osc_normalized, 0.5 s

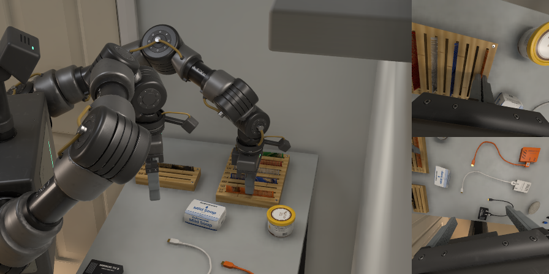R 365 -130 1139, 0 0 -100, 0 -100 0, 110. L 614 97 904, 0 0 -100, -36 -93 0, 2. Base. Camera 348 -1279 1992, 9 83 -55, 99 -13 -3

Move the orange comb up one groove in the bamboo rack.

[0.000, 0.000, 0.000, 0.000, 0.000, 0.000, -1.00, 0.001, 0.000, -0.029, 0.000, 0.000, 0.000, 0.57, 0.000, 0.000, 0.000]
